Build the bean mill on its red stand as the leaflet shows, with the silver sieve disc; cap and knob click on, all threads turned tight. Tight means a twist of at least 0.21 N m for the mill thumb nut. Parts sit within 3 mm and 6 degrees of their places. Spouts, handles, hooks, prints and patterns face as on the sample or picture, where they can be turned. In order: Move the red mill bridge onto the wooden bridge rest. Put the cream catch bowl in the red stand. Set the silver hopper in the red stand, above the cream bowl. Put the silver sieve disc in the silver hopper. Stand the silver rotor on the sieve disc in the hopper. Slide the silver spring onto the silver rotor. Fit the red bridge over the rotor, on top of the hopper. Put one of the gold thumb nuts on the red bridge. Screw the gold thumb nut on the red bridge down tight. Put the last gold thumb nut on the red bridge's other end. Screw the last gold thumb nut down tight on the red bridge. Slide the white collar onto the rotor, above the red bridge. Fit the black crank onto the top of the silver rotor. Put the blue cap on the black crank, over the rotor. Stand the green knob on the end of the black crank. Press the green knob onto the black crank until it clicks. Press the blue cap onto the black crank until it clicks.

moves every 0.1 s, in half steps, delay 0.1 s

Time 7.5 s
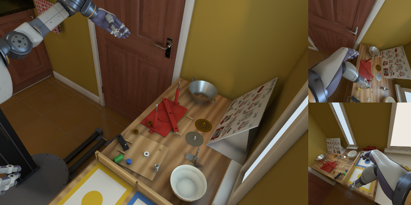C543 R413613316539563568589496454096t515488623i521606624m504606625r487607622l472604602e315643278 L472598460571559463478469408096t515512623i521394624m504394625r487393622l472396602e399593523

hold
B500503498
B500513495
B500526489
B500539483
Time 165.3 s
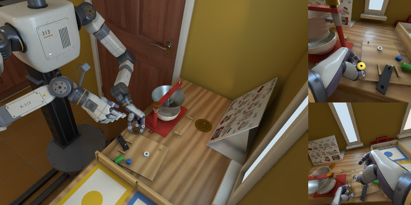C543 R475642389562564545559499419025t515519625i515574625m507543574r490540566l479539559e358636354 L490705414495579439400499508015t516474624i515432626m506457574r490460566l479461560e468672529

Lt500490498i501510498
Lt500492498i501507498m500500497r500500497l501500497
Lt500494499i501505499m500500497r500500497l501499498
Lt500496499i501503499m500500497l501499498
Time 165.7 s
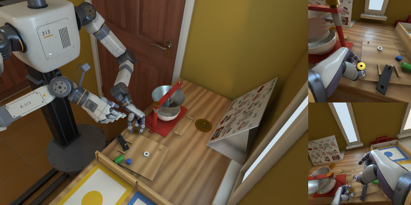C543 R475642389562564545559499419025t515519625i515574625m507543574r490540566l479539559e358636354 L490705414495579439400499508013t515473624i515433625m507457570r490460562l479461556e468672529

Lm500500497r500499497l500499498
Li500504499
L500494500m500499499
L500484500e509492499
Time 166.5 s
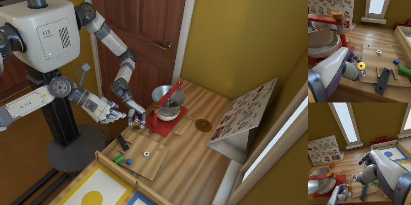C543 R475642389562564545559499419025t515519625i515574625m507543574r490540566l479539559e358636354 L491696416495579438400499507014t515473624i515433625m507456567r490459559l479460554e471669530

L519402552500494500500t500493499i501507499m500500498l500499499e530468532
L520402557500492500500t501492498i501508498m500500497r500499498l500499498e530464532
L526406558502492501500t501491498i501509498m500499498
L531412562502494501500t501490497i501510497m500499498r500499498
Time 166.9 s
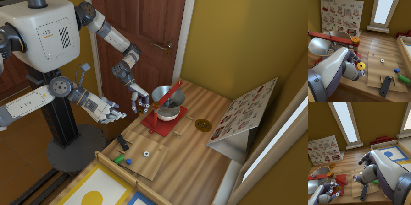C543 R475642389562564545559499419025t515519625i515574625m507543574r490540566l479539559e358636354 L495677427499579438400500501013t515473624i515433625m507456564r490458558l478459552e477663536

L544424566500496500500l500500499
L557440572500496500500t500489498i501510498
L570454578e514448578
L574464578500498500500e508444582
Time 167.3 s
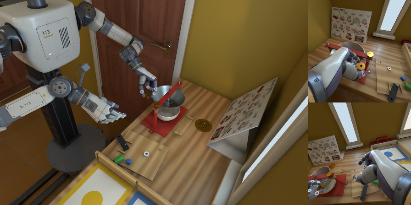C543 R475642389562564545559499419025t515519625i515574625m507543574r490540566l479539559e358636354 L506662442501579439400499498013t515472624i515433625m507455563r490457556l478459551e482652550

L578468579e501444584
L576470578500498500500e493450575
L579474575e492450567
L585480570500496500500e491454556
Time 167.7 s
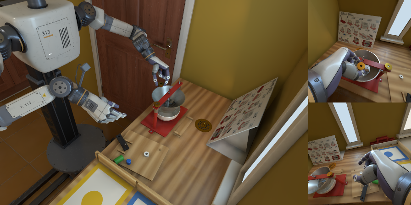C543 R475642389562564545559499419025t515519625i515574625m507543574r490540566l479539559e358636354 L520656456501579439400500497013t515472624i515433625m507455563r490457556l478459551e482644562

L593490565500492500500
L597500557500490500500
L585512543500492500500t501492498i502510498r499500499
L556522528500494500500t500496499i501506499r499500500
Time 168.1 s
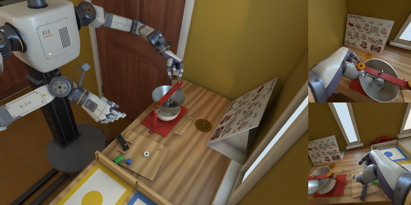C543 R475642389562564545559499419025t515519625i515574625m507543574r490540566l479539559e358636354 L539655468504579439400499492013t515472624i515433625m507455563r490457556l478459551e481637570

L529526513t500494498i501507498m500500501
L513518506t500496499i501505499m500501502r500500501l501500501
L505510504r500501502l501501502
Lm500501502
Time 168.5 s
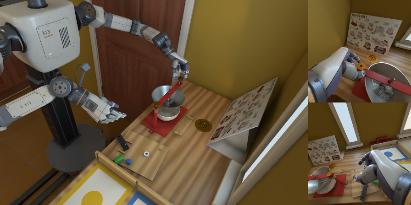C543 R475642389562564545559499419025t515519625i515574625m507543574r490540566l479539559e358636354 L545659471505579439400499491014t515473624i515433625m507456565r490458557l478459552e480637571

Lr500501502
hold
hold
L499504497499500497500
L499510497
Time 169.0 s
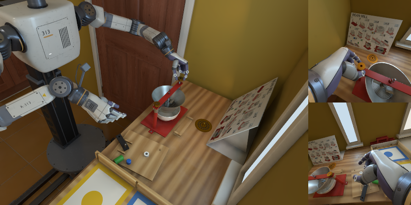C543 R475642389562564545559499419025t515519625i515574625m507543574r490540566l479539559e358636354 L545659471505579439400499490014t515473624i516433626m507456566r490459559l479460553e480637571

L499512497
L500510500
hold
hold
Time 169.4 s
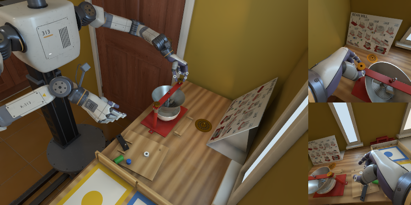C543 R475642389562564545559499419025t515519625i515574625m507543574r490540566l479539559e358636354 L545661471506579439400500490014t515473624i516433626m507456566r490459559l479460553e479638571

hold
L500506500
L500514500499500502500
hold
hold
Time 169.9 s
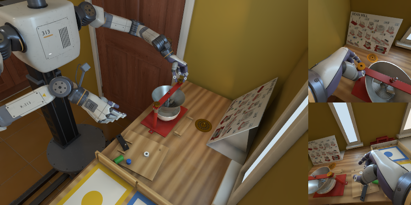C543 R475642389562564545559499419025t515519625i515574625m507543574r490540566l479539559e358636354 L545663471506579439400500490013t515473624i516433626m507456566r490459559l479460553e479639571

L498502499
hold
hold
L501500498515500500500t501498500i500502500
L501500496529500503500t500501500i500501500
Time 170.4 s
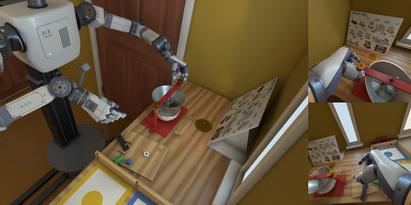C543 R475642389562564545559499419025t515519625i515574625m507543574r490540566l479539559e358636354 L545663471506579438400499490013t515473624i516433626m507456566r490459559l479460553e479639571

L500498492537500503500t500502500i500498500
L500498492539500504500t499504500i500496500
L500496492539500504500t500509500i500491500m500500502r500500502l500500502
L502496494539498504500m500500505r500502503l500500503
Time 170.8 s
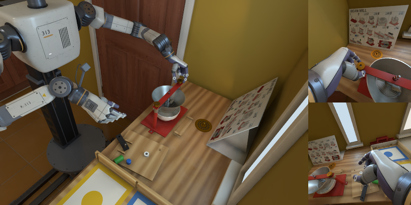C543 R475642389562564545559499419025t515519625i515574625m507543574r490540566l479539559e358636354 L545663470504590457400500491017t515475624i516430626m507456566r490459559l479460553e484638563

L502496494539500504500t500505500i500496499m500500506r500502503l500500503
L502496492539500504500m499500505r500501503
L500498492539500504500m499500503l500500502
L504498495535500502500m500500502r500500502
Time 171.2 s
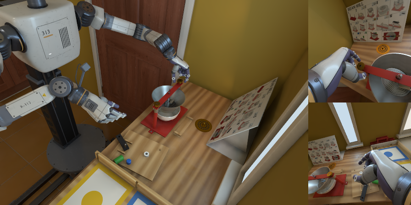C543 R475642389562564545559499419025t515519625i515574625m507543574r490540566l479539559e358636354 L545663470502599483400500490027t515482624i516424625m507456572r490461563l478460556e490637552

L519500514522500503500r500500502e512482481
L536500532m500500501l501500501
L546502533
L547500517r500499501l500501501
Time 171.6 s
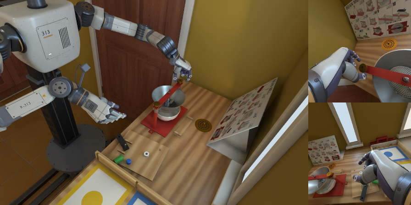C543 R475642389562564545559499419025t515519625i515574625m507543574r490540566l479539559e358636354 L549663473500600500400500490029t515485625i516424625m506456574r490460565l478460558e492634546

L543500488t500495500l500501501
L533500466t502494500
L512500454t504494500
L490502453t507497500
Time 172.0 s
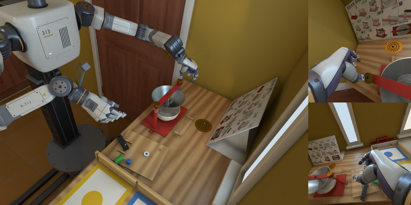C543 R476642389562564545559499419025t515519625i515574625m507543574r490540566l479539559e358636355 L558663472500600500400500490026t510481624i516424625m506456574r490460566l478461559e494633541

L467502465t507502500
L453502481t506506501
L453502509t503509501
L465502531t499510501
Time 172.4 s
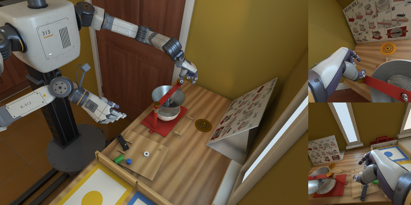C543 R476642389562564545559499419025t515519625i515574625m507543574r490540566l479539559e358636354 L553662466500600500400500491020t519475623i516424625m506456574r490460566l478461559e494634538

L488502545t497507501
L509502545t494504500e494490538
L530502532t494501500
L543500516t494496500
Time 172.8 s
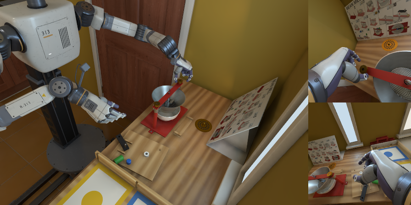C543 R475641389562564545559499419025t515519625i515574625m507543574r490540566l479539559e358636354 L549663473500600499400500490034t520489625i516424625m506456574r490460566l478461559e492634546

L543500490t496493500
L535500469t499490500
L512500454t503490500
L490500451t508493500
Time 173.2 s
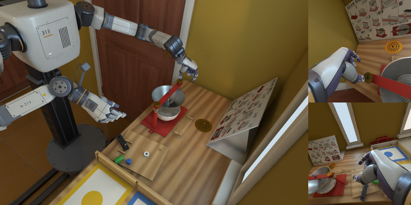C543 R475641389562564545559499419025t515519625i515574625m507543574r490540566l479539559e358636355 L557663474500600500400500490031t507487624i516424625m506456574r490460566l478461559e493633543

L468502461t509499500
L454502479t509506501
L452502506t505510501
L463502530t501512501
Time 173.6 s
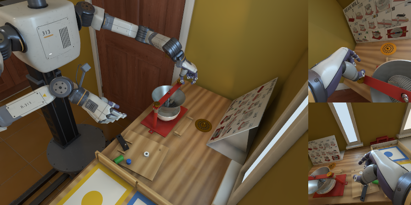C543 R476642389562564545559499419025t515519625i515574625m507543574r490540566l479539559e358636355 L553662466500600499400500491018t518473623i516424625m506456574r490460566l478461559e494634538

L488502545t498509501
L511502545t495506501
L532502533t494501500
L543500516t495497500e506484500
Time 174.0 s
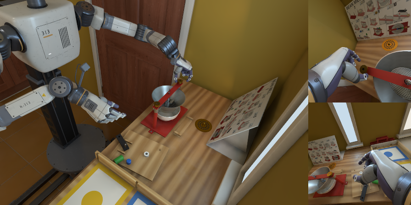C543 R475641389562564545559499419025t515519625i515574625m507543574r490540566l479539559e358636354 L549663473500600499400500490034t520489625i516424625m506456574r490460566l478461559e492634546

L543498488t497494500e510490476
L533498468t500492500e512492460
L510500453t503491500e510500455
L491500449t507494500
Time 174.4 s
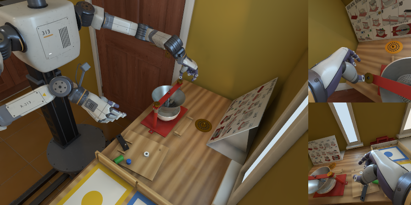C543 R475641389562564545559499419025t515519625i515574625m507543574r490540566l479539559e358636354 L557663474500600500400500490031t508486624i516424625m506456574r490460566l478461559e494633543

L466502460t509499500
L452504479t508505501
L451504508t505508501
L463502532t500510501
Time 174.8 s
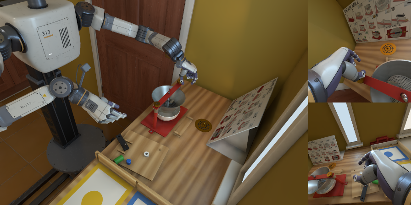C543 R476642388562564545559499419025t515519625i515574625m507543574r490540566l479539559e358636354 L553663466500600499400500491019t518474623i516424625m506456574r490460566l478461559e494633539

L488500546t499507500
L510500547t495505500
L532500531t496501500
L545500512t496497500
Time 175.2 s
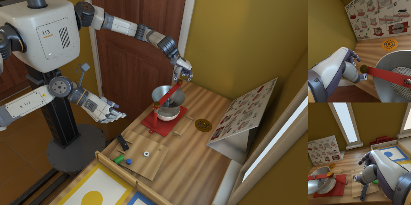C543 R475641389562564545559499419025t515519625i515574625m507543574r490540566l479539559e358636354 L549663474501600500400500490033t519488624i516424625m506456574r490460566l478461559e492634546

L544500486t498495500
L535500467t500492500
L512502454t503491500
L489502448t507494501
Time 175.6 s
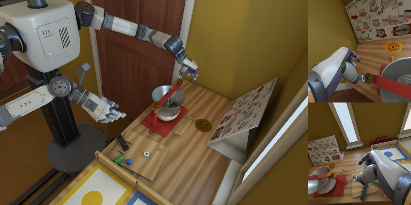C543 R475641389562564545559499419025t515519625i515574625m507543574r490540566l479539559e358636354 L557663474500600500400500490031t509486624i516424625m506456574r490460566l478461559e493633543

L466502460t507499501
L452502481t507505501
L451502510t504508501e494504527
L463502532t500509501e493498542
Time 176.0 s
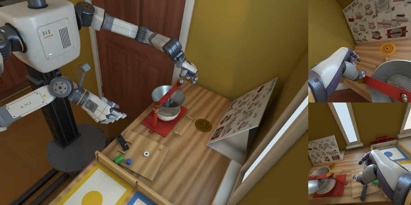C543 R476642388562564545559499419025t515519625i515574625m507543574r490540566l479539559e358636354 L553663466500600499400500491020t518475624i516424625m506456574r490460566l478461559e494634538

L488500546t498507500
L511502545t495504500
L534500533t495500500
L546500514t496497500
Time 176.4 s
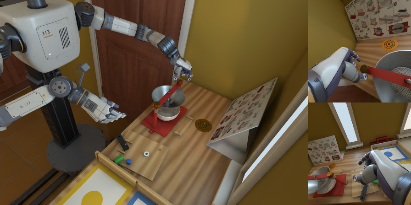C543 R475641389562564545559499419025t515519625i515574625m507543574r490540566l479539559e358636354 L550663474501600500400500490033t517488625i516424625m506456574r490460566l478461559e492634547

L544500486t498495500
L532500466t501494500
L510500453
L488500450t506497500
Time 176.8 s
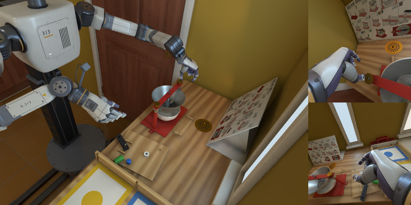C543 R475641389562564545559499419025t515519625i515574625m507543574r490540566l479539559e358636354 L557663473500600500400500490029t509484624i516424625m506456574r490460566l478461559e494633543

L466502460t506501500
L450502480t505502500i500504500
L441504507t502505501
L443502528t498500500i500502500
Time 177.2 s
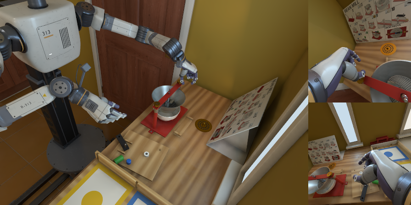C543 R476642389562564545559499419025t515519625i515574625m507543574r490540566l479539559e358636354 L553663466500600499400500491019t517475623i516424625m506456574r490460566l478461559e494634538

L464502529t498488498i501511498m500500498r500500498l501500499e493498536
Lt500476494i502521495m500500497r500500497l501500497
L500500500t499505501i499499501m500500501r500500501l500500501
Lt498509501i499495501m500500502r500500502
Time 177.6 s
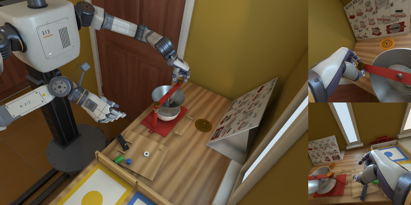C543 R475641389562564545559499419025t515519625i515574625m507543574r490540566l479539559e358636354 L545663470501600499400501490012t517472623i516432624m506457572r490460564l479461558e493635544

Lt498509501i499494501l500500502
Lt499505500i500497500
Lt499500500i499500500
L500502500t500498500i500501500
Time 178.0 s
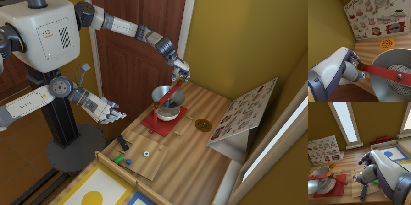C543 R475642389562564545559499419025t515519625i515574625m507543574r490540566l479539559e358636354 L545663470500600499400500490024t515481624i515427625m506457574r490460566l479461560e493635544

hold
hold
hold
Lt500495500i500505500
hold
